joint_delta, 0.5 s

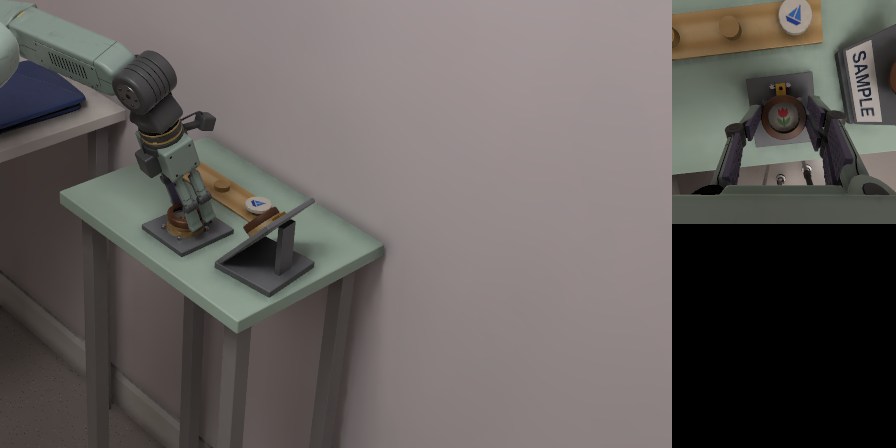R joints -44 101 75 139 89 86 -75, 567 -172 51, 30 -12 -95, -37 -93 0, 58. Torso joints 618. Camera -666 -1004 1008, 76 35 -55, 48 -87 10

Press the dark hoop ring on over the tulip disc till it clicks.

R500496514504514494497494
